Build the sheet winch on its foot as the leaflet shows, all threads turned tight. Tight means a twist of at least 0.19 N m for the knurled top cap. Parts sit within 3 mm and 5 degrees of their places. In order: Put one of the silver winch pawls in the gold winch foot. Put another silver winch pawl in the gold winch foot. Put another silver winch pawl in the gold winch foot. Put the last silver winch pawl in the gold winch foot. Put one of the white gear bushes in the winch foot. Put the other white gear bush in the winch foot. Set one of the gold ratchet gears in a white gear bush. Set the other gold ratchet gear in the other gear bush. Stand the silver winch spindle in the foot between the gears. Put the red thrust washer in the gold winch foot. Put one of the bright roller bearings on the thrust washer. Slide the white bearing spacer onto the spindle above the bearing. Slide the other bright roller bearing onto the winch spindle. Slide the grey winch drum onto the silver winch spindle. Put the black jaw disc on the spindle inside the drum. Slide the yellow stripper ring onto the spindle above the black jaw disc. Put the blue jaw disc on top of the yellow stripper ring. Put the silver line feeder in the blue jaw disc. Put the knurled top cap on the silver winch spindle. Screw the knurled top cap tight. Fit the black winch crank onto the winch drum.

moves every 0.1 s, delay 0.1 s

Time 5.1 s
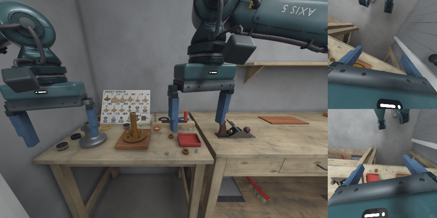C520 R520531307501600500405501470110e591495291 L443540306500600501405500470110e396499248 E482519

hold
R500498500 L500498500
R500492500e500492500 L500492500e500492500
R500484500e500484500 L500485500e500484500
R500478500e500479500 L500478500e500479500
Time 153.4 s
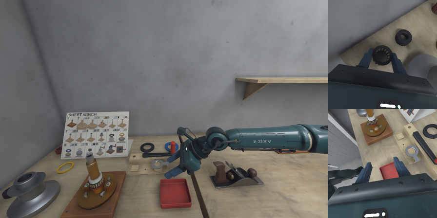C520 R504592332430571511515500599062e612537300 L326628313453571553575500566051e367551219 E482519

L522457499500510500500
L531461499500512500500
L539466499500513500500
L545472498500513500500
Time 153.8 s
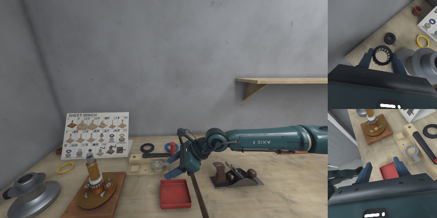C520 R504593332430571511515500599062e612537300 L335613312461571558583500556051e367549210 E482519

L549477498500513499500
L550481498500513499500
L550482499500513500500
L550481502500514500500
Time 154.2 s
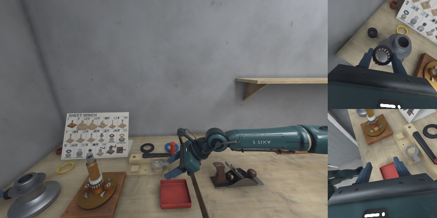C520 R504593332430571511515500599062e611537300 L358601311474571566593500536051e368549201 E482519

L550481505500514500500
L551481508500514499500
L550481511500514499500
Re500500499 L549481514500514500500e498489520
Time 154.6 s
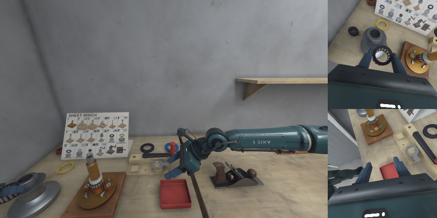C520 R504593332430571511515500599062e611537300 L379593314488571569599500517051e368548204 E482519

L547481518500514500500
L545479520500514500500
L544481522499513500500
L542482525500512500500
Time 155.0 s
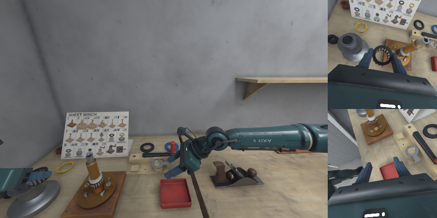C520 R504592332430571511515500599062e611536300 L400583322503571570600500496051e368540217 E482519

L543481526500512500500e506479537
L542482526500512500500
L540484525500511500500
L537490523500509499500
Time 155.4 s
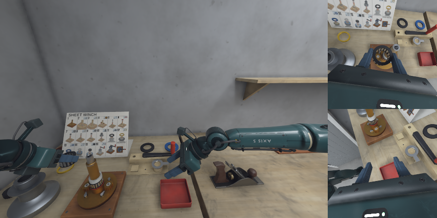C520 R504592332430571511515500599062e611536300 L418576333515572568598500478051e371532234 E482519

L525499515501506499500
L512508507501503500500
L503508502
L501503501500501500500
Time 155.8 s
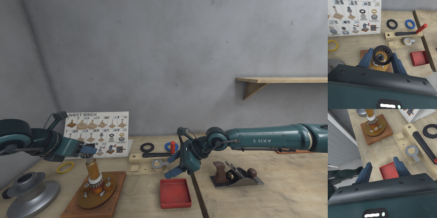C520 R504592332430571511515500599062e611536300 L427576339521571567596500471051e373532240 E482519

hold
hold
L498507499
L497515499501500500500
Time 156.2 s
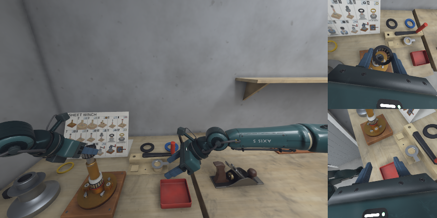C520 R504592332430571511515500599062e611536300 L428577339521571567595500470051e373532241 E482519

L498519500
L499517500e500502501
L500512500e500501501
L500507500
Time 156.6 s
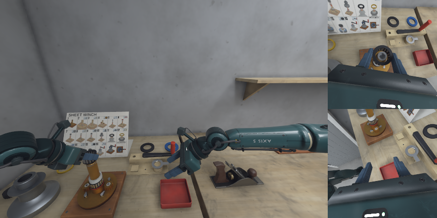C520 R504592332430571511515500599062e611536300 L427584339521571567595500470051e373534241 E482519

L500506500
L500507500
L500512500
L500519501
